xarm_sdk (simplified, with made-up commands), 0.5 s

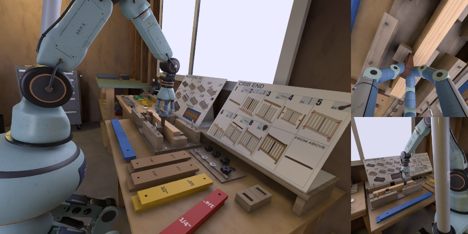R 408 119 113, 0 9 -100, 100 1 0, 8, tips 0 -18 146, 7 6 143, -7 6 143. Base. Camera 88 -610 340, 45 85 -28, 89 -45 8
arm.set_servo_cartesian([407.9, 118.8, 113.0, 180.0, -5.0, 90.7])
arm.set_gripper_position(45)
arm.move_thumb(0.0, -17.9, 146.2)
arm.move_index(6.6, 5.8, 143.2)
arm.move_middle(-6.5, 5.8, 143.2)
base.move(0.0, 0.0, 0.0)

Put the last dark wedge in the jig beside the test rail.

arm.set_servo_cartesian([407.9, 124.0, 86.1, 179.9, -0.1, 90.7])
arm.set_gripper_position(30)
arm.move_thumb(0.0, 7.6, 130.8)
arm.move_index(3.5, -11.1, 136.2)
arm.move_middle(-3.5, -11.2, 136.2)
